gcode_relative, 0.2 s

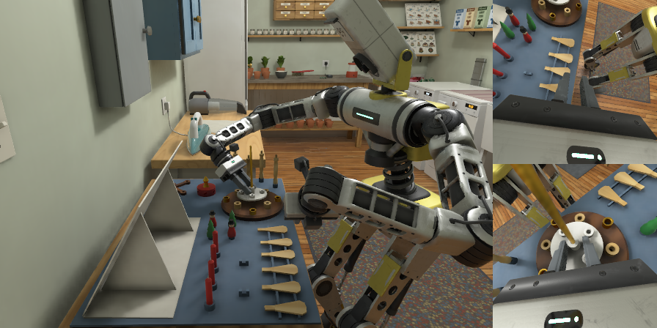R 397 -194 71, -50 58 -64, 76 66 0, 29. L 405 188 162, -23 -66 -71, -94 33 0, 21. Base. Camera 768 796 562, -32 -88 -35, -94 34 0

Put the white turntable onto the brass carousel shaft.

T1 G91 G1 X11.1 Y-9.5 Z12.3 A0.0 B0.0 C-0.3 S29.0
